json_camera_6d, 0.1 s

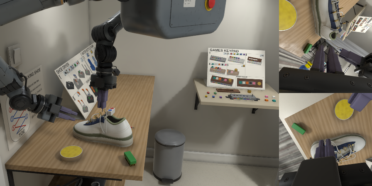R -153 48 1069, -9 98 17, -95 -14 28, 5. L -264 90 1027, 69 35 64, 28 -94 22, 12. Base. Camera 648, 3 -93 -36
{"right": {"position": [-0.153, 0.048, 1.069], "rotation": [-0.301, 0.130, -0.945, -0.949, -0.138, 0.283], "gripper": 0.005}, "left": {"position": [-0.264, 0.090, 1.027], "rotation": [-0.671, -0.030, 0.741, 0.280, -0.935, 0.216], "gripper": 0.012}, "base": [0.000, 0.000, 0.000]}

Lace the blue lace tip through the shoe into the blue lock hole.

{"right": {"position": [-0.149, 0.048, 1.084], "rotation": [-0.320, 0.273, -0.907, -0.946, -0.143, 0.291], "gripper": 0.000}, "left": {"position": [-0.264, 0.090, 1.027], "rotation": [-0.671, -0.030, 0.741, 0.281, -0.935, 0.216], "gripper": 0.012}, "base": [0.000, 0.000, 0.000]}
